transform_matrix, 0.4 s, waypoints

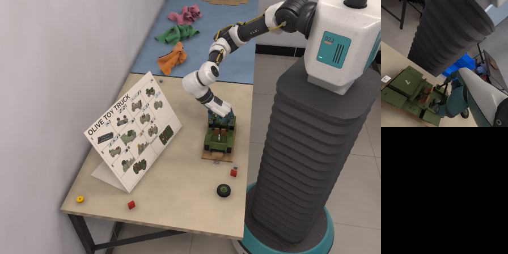R 242 -296 932, -1 2 -100, -49 87 2, 39, tips 16 10 125, 15 83 125, 7 45 63, -10 43 56, -22 42 51. Base. Camera 1082 251 1877, -55 -46 -70, -64 77 -1
matrix: -0.874 -0.486 -0.008 0.242 -0.486 0.874 0.017 -0.296 -0.002 0.019 -1.000 0.932; gripper: 0.039; thumb: 0.016 0.010 0.125; index: 0.015 0.083 0.125; middle: 0.007 0.045 0.063; ring: -0.010 0.043 0.056; little: -0.022 0.042 0.051
base: 0.000 0.000 0.000

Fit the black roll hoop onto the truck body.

matrix: -0.865 -0.501 -0.003 0.242 -0.501 0.865 -0.001 -0.296 0.003 0.001 -1.000 0.921; gripper: 0.024; thumb: 0.016 0.023 0.124; index: 0.016 0.071 0.124; ring: -0.011 0.042 0.056; little: -0.021 0.041 0.052
